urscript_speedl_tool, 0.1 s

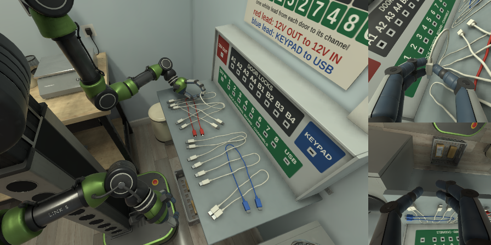R -69 619 153, 32 93 18, -50 0 87, 23, tips 0 -21 146, 12 20 147, -12 20 147. L 59 584 692, 92 9 -38, -25 87 -41, 9, tips 0 13 145, 12 -13 146, -12 -13 146. Base. Camera 657, -4 76 64, 100 5 0

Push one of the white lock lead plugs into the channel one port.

speedl(in_tool([0.000, 0.000, 0.000, 0.00, 0.00, 0.00]), a=5) # right
rq_move(208) # right
set_thumb([0.000, 0.000, 0.000]) # right
set_index([0.000, 0.000, 0.000]) # right
set_middle([0.000, 0.000, 0.000]) # right
speedl(in_tool([-0.065, -0.025, 0.101, 0.04, 1.30, 1.16]), a=5) # left
rq_move(255) # left
set_thumb([0.000, 0.000, 0.000]) # left
set_index([0.000, 0.000, 0.000]) # left
set_middle([0.000, 0.000, 0.000]) # left
set_base([0.000, 0.000, 0.00])
